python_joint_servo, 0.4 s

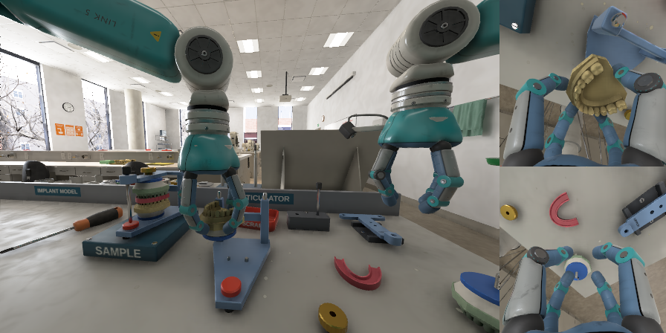R joints 96 75 -83 121 -75 82 -22, 394 -259 128, 0 0 -100, -7 -100 0, 38, tips 0 -25 123, 25 0 123, 0 26 123, -26 0 123. L joints 110 34 -94 100 -71 71 52, 409 34 94, 0 -1 -100, 86 -51 0, 55, tips 0 53 123, 30 0 122, 0 -15 122, -29 0 122. Torso joints 387. Base. Camera 169 -6 202, 99 -7 -11, -7 -100 0
right.servo_j([1.679, 1.309, -1.440, 2.109, -1.317, 1.436, -0.376])
right.gripper.move(0.038)
right.move_thumb(0.000, -0.025, 0.123)
right.move_index(0.025, 0.000, 0.123)
right.move_middle(0.000, 0.026, 0.123)
right.move_ring(-0.026, 0.000, 0.123)
left.servo_j([1.919, 0.596, -1.644, 1.742, -1.241, 1.235, 0.901])
left.gripper.move(0.055)
left.move_thumb(0.000, 0.053, 0.123)
left.move_index(0.030, 0.000, 0.122)
left.move_middle(0.000, -0.015, 0.122)
left.move_ring(-0.029, 0.000, 0.122)
torso.move(0.387)
base.move(0.000, 0.000, 0.000)

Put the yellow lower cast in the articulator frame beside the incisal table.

right.move_middle(0.000, 0.026, 0.124)
left.servo_j([1.950, 0.474, -1.685, 1.641, -1.205, 1.185, 1.390])
left.gripper.move(0.040)
left.move_thumb(0.000, 0.031, 0.121)
left.move_index(0.008, -0.001, 0.113)
left.move_middle(0.002, 0.004, 0.111)
left.move_ring(-0.011, -0.001, 0.115)
